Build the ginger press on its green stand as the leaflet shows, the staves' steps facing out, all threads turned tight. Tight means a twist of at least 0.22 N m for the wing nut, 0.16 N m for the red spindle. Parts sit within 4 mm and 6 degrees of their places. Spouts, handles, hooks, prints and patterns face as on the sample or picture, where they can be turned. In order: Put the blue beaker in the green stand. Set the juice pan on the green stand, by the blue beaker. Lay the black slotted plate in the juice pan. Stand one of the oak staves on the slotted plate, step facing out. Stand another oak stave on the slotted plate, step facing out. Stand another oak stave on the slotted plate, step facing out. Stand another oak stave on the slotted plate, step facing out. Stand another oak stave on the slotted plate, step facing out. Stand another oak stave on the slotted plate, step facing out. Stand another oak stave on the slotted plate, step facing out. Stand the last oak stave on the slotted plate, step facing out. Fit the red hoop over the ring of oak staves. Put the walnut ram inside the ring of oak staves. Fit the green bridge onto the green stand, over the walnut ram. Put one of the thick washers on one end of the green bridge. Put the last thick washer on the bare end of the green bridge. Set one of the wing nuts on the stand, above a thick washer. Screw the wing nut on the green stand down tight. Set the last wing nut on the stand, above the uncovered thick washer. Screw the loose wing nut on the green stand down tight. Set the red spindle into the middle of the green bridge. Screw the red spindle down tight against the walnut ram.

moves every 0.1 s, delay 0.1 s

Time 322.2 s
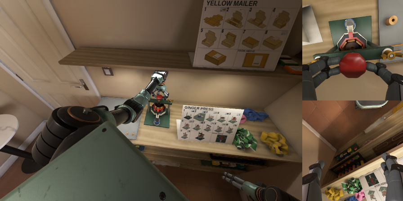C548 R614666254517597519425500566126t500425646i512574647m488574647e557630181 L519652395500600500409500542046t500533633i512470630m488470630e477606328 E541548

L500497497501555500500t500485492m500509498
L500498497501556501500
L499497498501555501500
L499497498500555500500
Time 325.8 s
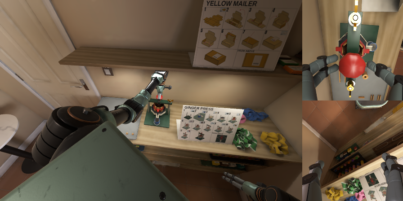C548 R614666254517597519425500566126t500425646i512574647m488574647e557630181 L519652395500600500495500400060t500539638i512462638m488462638e477606328 E541548

L500499498500445500500
L499498499501445500500
L499499499501445500500
L499499499500444500500
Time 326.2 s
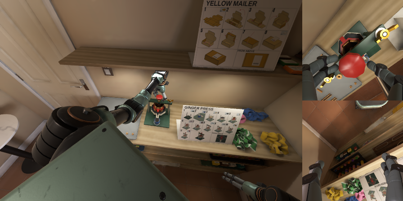C548 R614666254517597519425500566126t500425646i512574647m488574647e557630181 L519652395500600500567500426060t500539638i512462638m488462638e477606328 E541548

L499499498500445500500
L499498499500444500500
L500499499500445500500t500498497i500505494m500504494
L500499499500445500500t500495493i500506493m500505493
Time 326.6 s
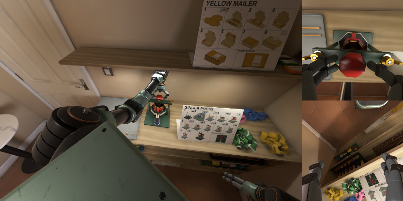C548 R614666254517597519425500566126t500425646i512574647m488574647e557630181 L519652395500600500600500495060t500539638i512462638m488462638e477606328 E541548

L500499498500449500500i500505493m500505493
L499499498500466500500t500497496i500505497m500505497
Lt500498498i500499500m500505499
Lt500502505i500499501
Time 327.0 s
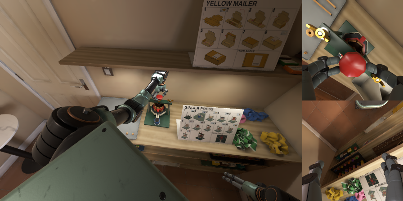C548 R614666254517597519425500566126t500425646i512574647m488574647e557630181 L519652395500600499586501551050t500535631i512468631m488469631e477606328 E541548

L500498499500500500500t500499503i500502499m500502499
Lt500493502i500507498m500505498
Lt500486497i500511496m500510496
Lt500485496i500511497m500511496
Lt500486495i500512496m500513496
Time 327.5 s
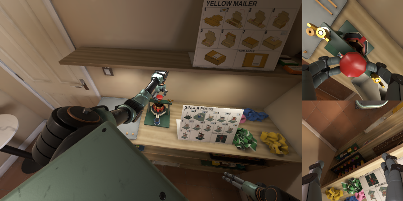C548 R614666254517597519425500566126t500425646i512574647m488574647e557630181 L519652395500600499586501552046t500533634i512469631m488470631e477606328 E541548

Lt500486492
hold
L500498499501512500500
L500498499501532500500
L500498499500548500500
L500498499500554499500
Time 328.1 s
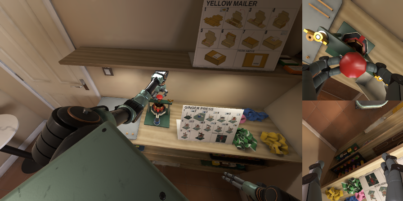C548 R614666254517597519425500566126t500425646i512574647m488574647e557630181 L519652395499600500594501533046t500533633i512470630m488471630e477607328 E541548

L500498499500556499500
L500498499500555499500
L501498499500555500500
L501498499500555500500
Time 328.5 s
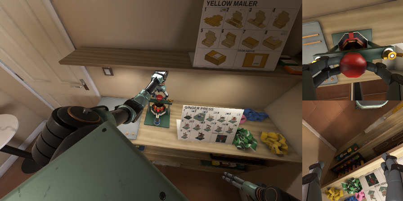C548 R614666254517597519425500566126t500425646i512574647m488574647e558630181 L519652395500600500591500458046t500533633i512470630m488471630e477606328 E541548

L501498498500555499500
L501498498500556499500
L501498498500556500500
L501498498500557500500
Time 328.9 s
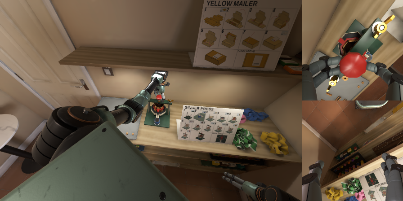C548 R614666254517597519425500566126t500425646i512574647m488574647e558630181 L519653395500600500535500406046t500533633i512470630m488471630e477607328 E541548

L501498497499556500500
L501498497499555500500
L501498497499556500500
L501498497500556500500
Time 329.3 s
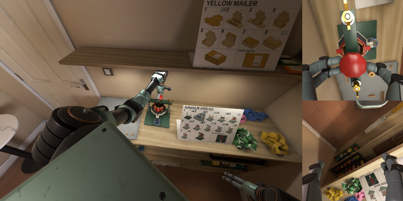C548 R614666254517597519425500566126t500425646i512574647m488574647e558630181 L519653395500600500459500409046t500533633i512470630m488471630e477607328 E541548

L501498497500556500500
L500497496499556500500
L500497496499556501500
L500498497500554501500
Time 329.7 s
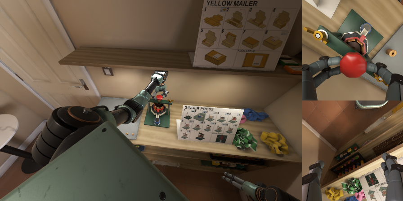C548 R614666254517597519425500566126t500425646i512574647m488574647e557630181 L519653395500600500406501466046t500534633i512470630m488471630e477607328 E541548

L500497497500556500500
L499497497500556500500
L499497497500555501500
L499497497501556501500
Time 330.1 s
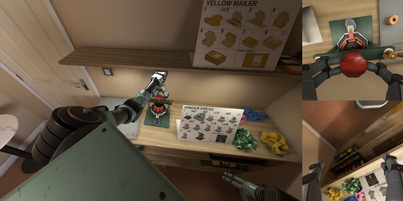C548 R614666254517597519425500566126t500425646i512574647m488574647e557630181 L519653395501600500409501542046t500534633i512471630m488472630e477606328 E541548

L499497497501556500500
L499497498500556500500
L499497498500556500500
L499497498501555500500
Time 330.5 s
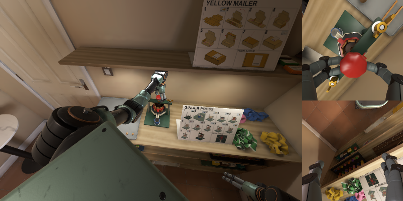C548 R614666254517597519425500566126t500425646i512574647m488574647e557630181 L519653394500600499465501594046t500534633i512471630m488472630e477607328 E541548

L499497499501544500500t500492497i500505498m500506498
L499497499501523500500t500499500i500501500m500501500
Lt500502502i500499500m500499500
Lt500503504i500498501m500498500
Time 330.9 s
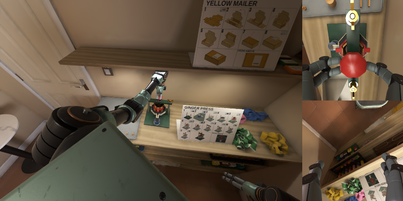C548 R614666254517597519425500566126t500425646i512574647m488574647e557630181 L519653394500600499523501597047t500535633i512470630m488471630e477607328 E541548

Lt500504505i500496502m500496501
Lt500504506i500496506m500492508
Lt500502503i500494508
Lt500501500i500496506
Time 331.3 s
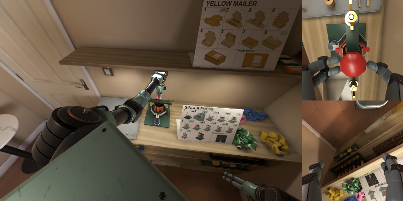C548 R614666254517597519425500566126t500425646i512574647m488574647e557630182 L519652395500600500524500597056t500539638i512466633m488467633e477607328 E541548

Lt500501499
Lt500499498
hold
hold
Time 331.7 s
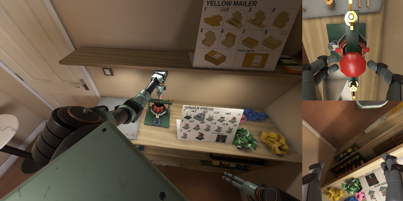C548 R614666254517597519425500566126t500425646i512574647m488574647e557630181 L519653395500600500524500597061t500540639i512462639m488462639e477607328 E541548

L499499499500489500500
L499499499500468500500
L499499499500451500500
L500499499500445500500
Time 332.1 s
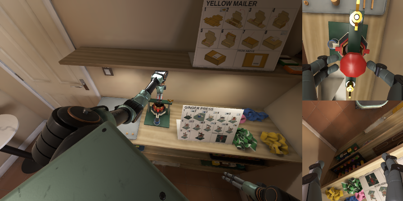C548 R614666254517597519425500566126t500425646i512574647m488574647e557630181 L519653395500600500504500600060t500539638i512462639m488462639e477607328 E541548

L500499498500445500500
L500498498500445500500
L499499499500445500500
L499499499500445500500
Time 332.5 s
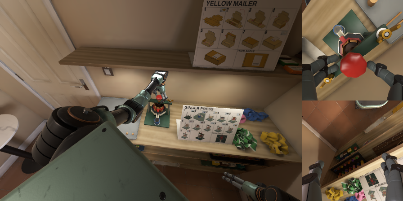C548 R614666254517597519425500566126t500425646i512574647m488574647e557630181 L519653395500600500433500574060t500539638i512462639m488462639e477607328 E541548

L499499499500444500500
L500498499500445500500
L500499499500445500500
L500499499500444500500
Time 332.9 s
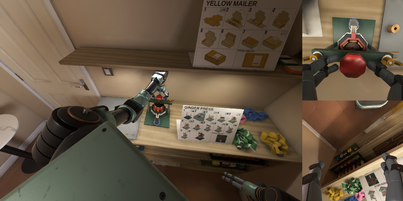C548 R614666254517597519425500566126t500425646i512574647m488574647e557630181 L519653395500600500400500505060t500539638i512462639m488462639e477606328 E541548

L499499498500445500500
L499498498500445500500
L499499499500445500500
L499499499501444500500
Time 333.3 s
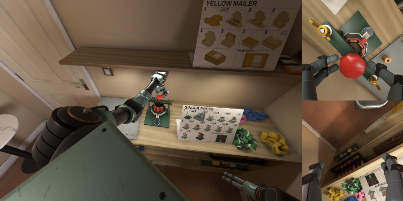C548 R614666254517597519425500566126t500425646i512574647m488574647e557630181 L519653395500600500426499433060t500539638i512462639m488462639e477606328 E541548

L499499499501445500500
L500499499500445500500
L500499499500444500500
L500498499500444500500
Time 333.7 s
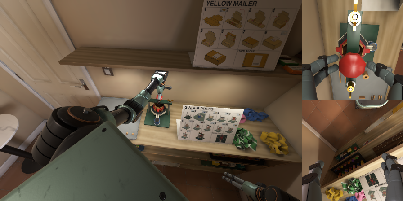C548 R614666254517597519425500566126t500425646i512574647m488574647e557630181 L519653395500600500494500400060t500539638i512462639m488462639e477606328 E541548

L499499498500445500500
L499498499500444500500
L499499499501444500500
L499499499501445500500
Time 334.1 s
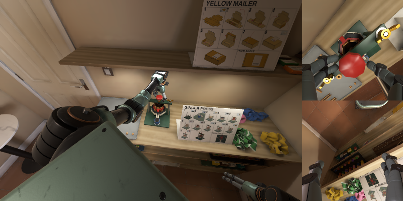C548 R614666254517597519425500566126t500425646i512574647m488574647e557630181 L519653395500600499567500426060t500539638i512462639m488462639e477606328 E541548

L500499498500445500500
L500498499500444500500
L500499499500445500500t500496495i500505493m500505493
L499499499500445500500t500495493
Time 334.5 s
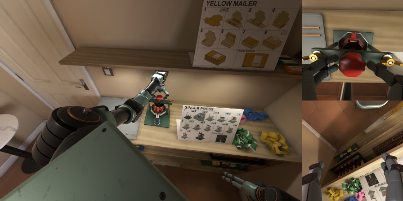C548 R614666254517597519425500566126t500425646i512574647m488574647e557630181 L519653395500600500600500495060t500539638i512462639m488462639e477606328 E541548

L499499498500456500500i500504493m500505493
L499499499500477500500i500504497m500505497
Lt500501502i500504498m500505498
Lt500504506i500499500m500501500
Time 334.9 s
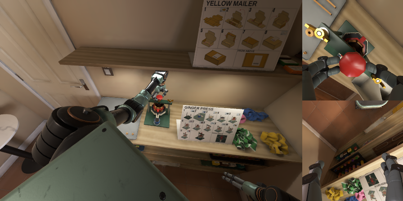C548 R614666254517597519425500566126t500425646i512574647m488574647e557630181 L519653395500600499586501551050t500535631i512468632m488468631e477606328 E541548

Lt500496503i500503499m500503499
L500498499t500489499i500507498m500507498
Lt500483495i500511496m500511496
hold
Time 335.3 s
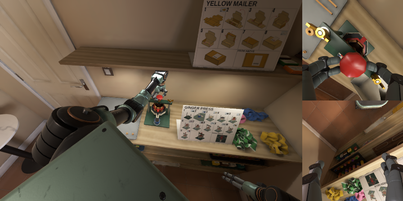C548 R614666254517597519425500566126t500425646i512574647m488574647e558630182 L519653395500600499585500552048t500534635i512469631m488470631e477606329 E541548

Lt500486492i500513496m500513496
hold
Lt500486492
L500496498
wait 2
